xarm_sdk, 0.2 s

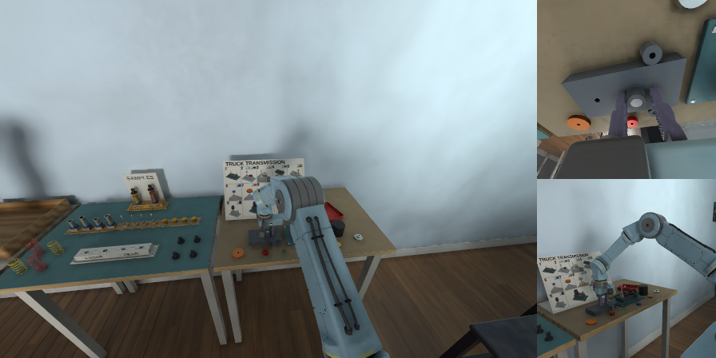R 657 119 839, 0 0 -100, 1 -100 0, 30. Camera 30 174 1488, 86 -10 -51, -11 -99 0
arm.set_servo_cartesian([657.3, 118.9, 838.9, 180.0, 0.2, 0.4])
arm.set_gripper_position(349)

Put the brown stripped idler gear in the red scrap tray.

arm.set_servo_cartesian([657.6, 121.9, 848.9, 180.0, 0.2, 0.4])
arm.set_gripper_position(396)
